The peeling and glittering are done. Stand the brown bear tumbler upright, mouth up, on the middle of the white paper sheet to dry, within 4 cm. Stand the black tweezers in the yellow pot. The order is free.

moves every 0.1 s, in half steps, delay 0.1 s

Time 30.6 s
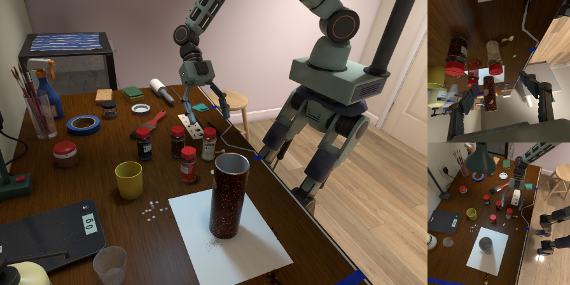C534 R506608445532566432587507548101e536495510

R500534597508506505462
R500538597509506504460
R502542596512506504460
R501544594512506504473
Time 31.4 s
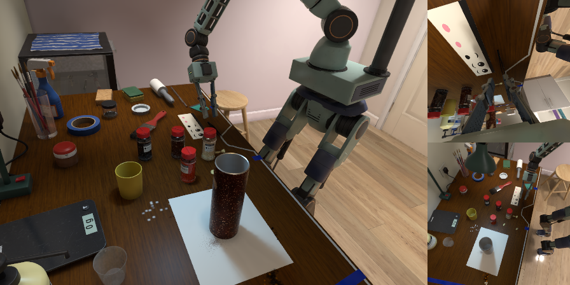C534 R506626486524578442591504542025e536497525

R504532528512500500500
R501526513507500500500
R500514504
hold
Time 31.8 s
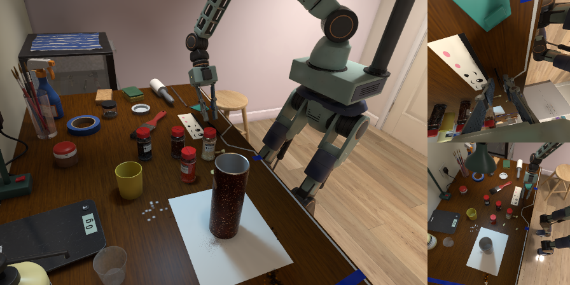C534 R506633492524582448591500542025e535500524

hold
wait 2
R501504497
R501510497499502498500
R501512494
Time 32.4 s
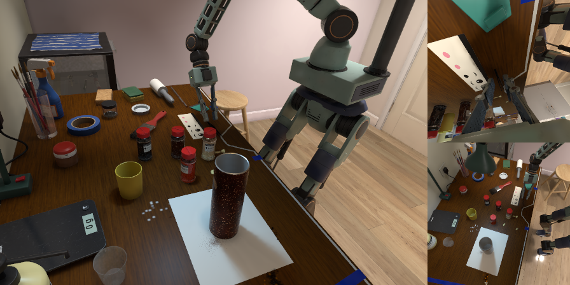C534 R506633492524582448591500542025e534500524

R501512497
R501510497
R500508500
R500508500
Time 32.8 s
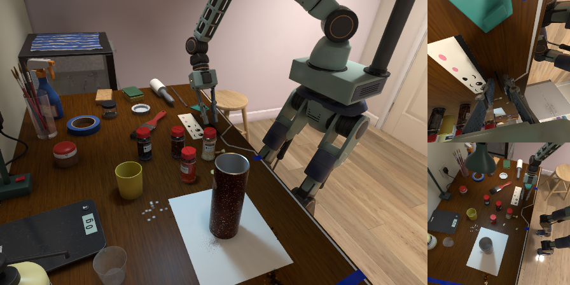C534 R507636491524582448591500542025e533502524

R500508500
R500508500
R502508499
R500500500
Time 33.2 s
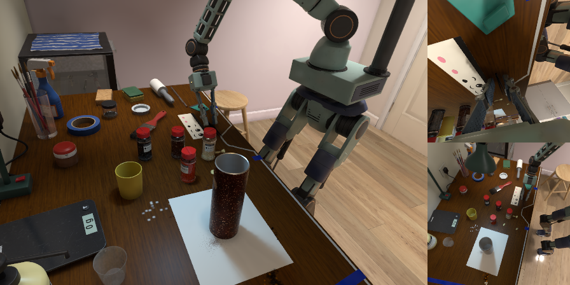C534 R506637491524582448591500542025e533503524

hold
hold
hold
hold
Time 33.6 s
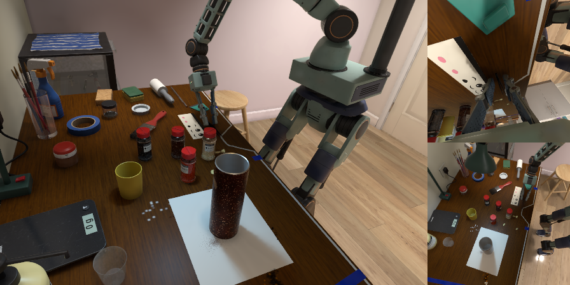C534 R506637491524582448591500541025e533503524

hold
R502500499500500500474
hold
hold
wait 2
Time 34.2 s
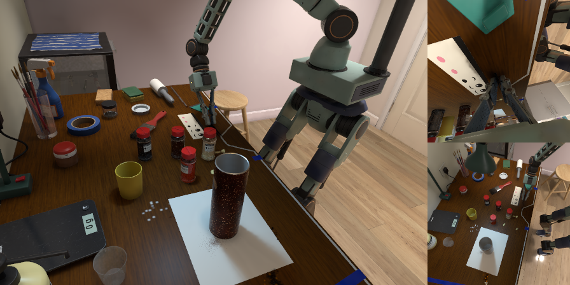C534 R507637491524582448591500541005e533503524

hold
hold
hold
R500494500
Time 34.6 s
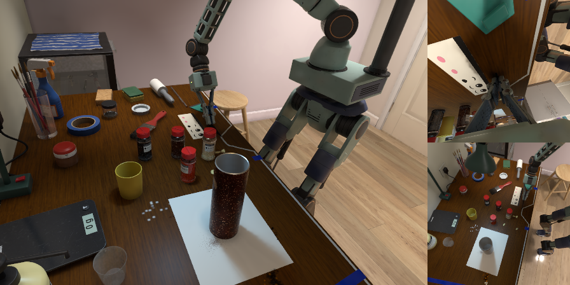C534 R507637491524582448591500541003e533503524

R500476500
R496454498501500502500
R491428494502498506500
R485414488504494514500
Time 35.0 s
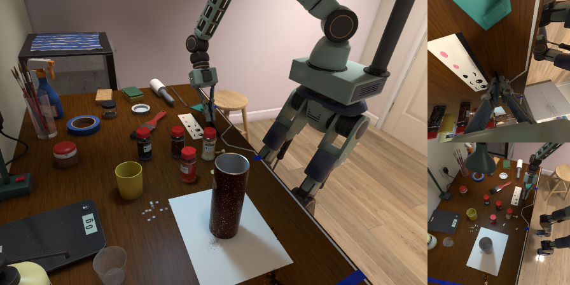C534 R506632491523582448591500541005e535499523

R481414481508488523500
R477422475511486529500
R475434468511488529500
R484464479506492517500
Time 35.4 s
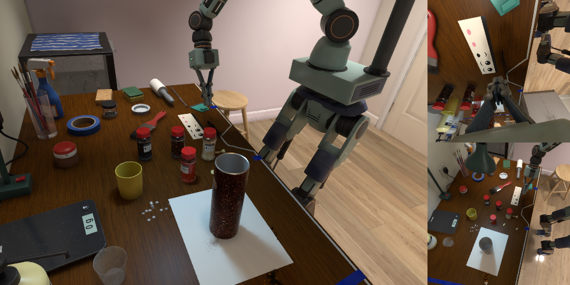C534 R502614487513588454587513548000e547482518

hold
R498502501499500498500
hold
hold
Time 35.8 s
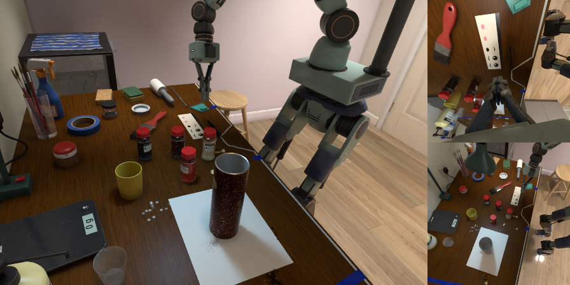C534 R500609484508590457584518552000e551478515

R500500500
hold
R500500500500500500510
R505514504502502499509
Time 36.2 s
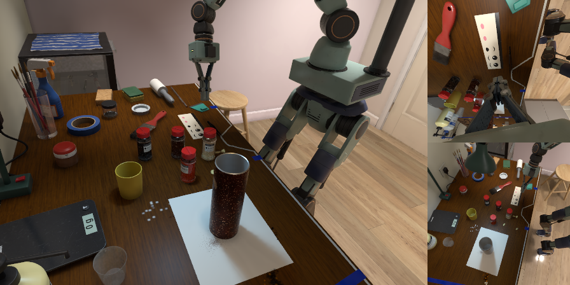C534 R500609484508590457584517551000e551478515

R510532508504504495526
R517554515505506490500
R521570522509510485500
R521572522509510485500
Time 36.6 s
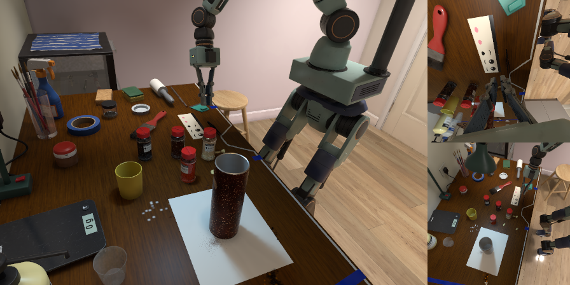C534 R503616486511590459586513549016e547482515

R519564519506508487500
R516548514505506492500
R510534508504504495500
R504516502
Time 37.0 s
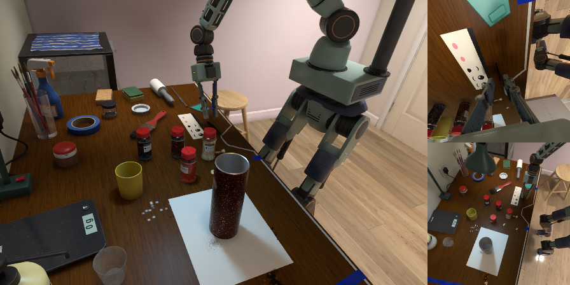C534 R507630490517591462590501544026e540490514

hold
R500500500
hold
hold
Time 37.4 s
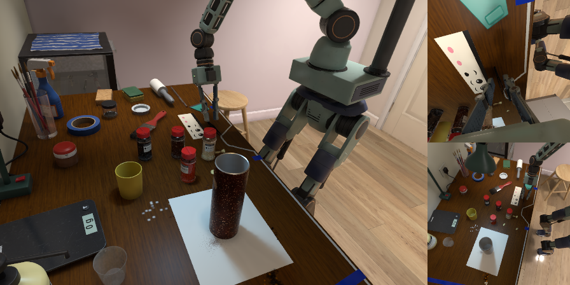C534 R507632490518591463590500544026e539492514

R498504501
R497508502500498500500
R497510502
R497510502
R499512503
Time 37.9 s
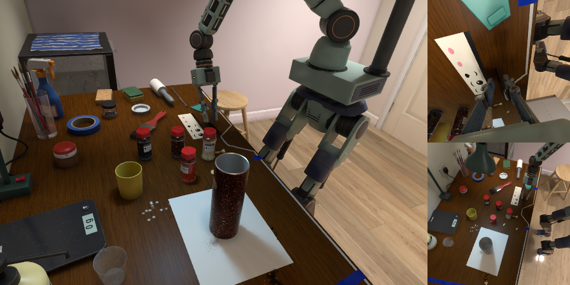C534 R507633491518591463590500545026e538493514

R499512503
R500510500
R499508498
R500508500
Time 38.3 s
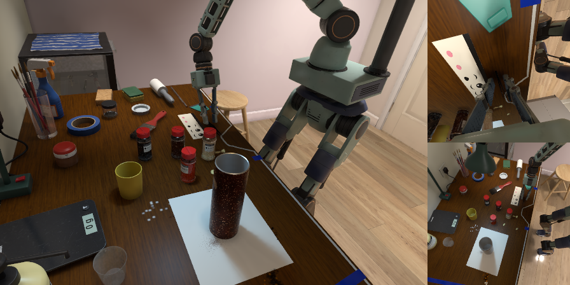C534 R507636491518591463590500545026e536495515

R500508500
R500508500
R498508501
R500500500
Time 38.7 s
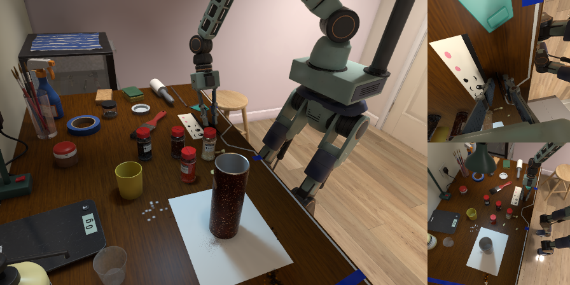C534 R507637491518591463590500544026e536496515

hold
hold
hold
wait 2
R500500500500498500474
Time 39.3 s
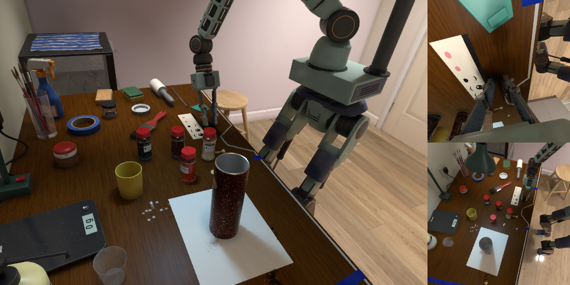C534 R507637491518591463590500544026e536496515

hold
R498500501
hold
hold
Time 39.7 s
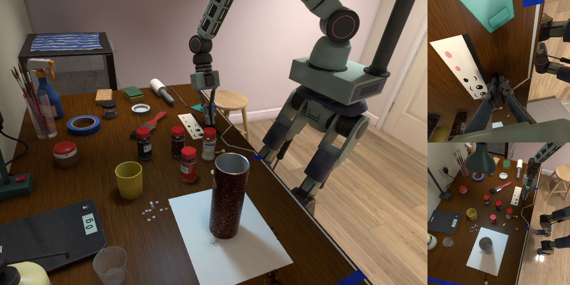C534 R506637491518591464589500545004e536496515

hold
R500496500
R499480498
R498460497
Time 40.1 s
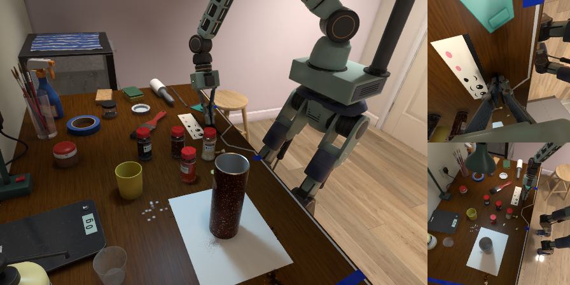C534 R506637491518591464589500545004e536496515

R494436490502498503500
R485418481504492510500
R478416473507486519500
R473422465509482525500
